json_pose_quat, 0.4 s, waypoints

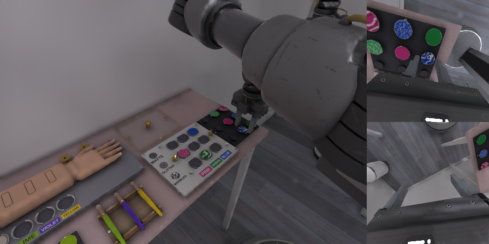R 506 -279 229, 0 0 -100, 0 100 0, 110. L 437 32 38, 0 0 -100, -96 -30 0, 43. Base. Camera 20 497 521, 69 -37 -63, -45 -89 2
{"right": {"position": [0.506, -0.279, 0.229], "rotation": [0.001, 0.000, -1.000, 0.000], "gripper": 0.110}, "left": {"position": [0.437, 0.032, 0.038], "rotation": [0.001, -0.805, 0.594, -0.002], "gripper": 0.043}, "base": [0.000, 0.000, 0.000]}

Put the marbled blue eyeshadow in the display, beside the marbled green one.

{"left": {"position": [0.438, 0.032, 0.027], "rotation": [0.001, -0.804, 0.594, -0.002]}}
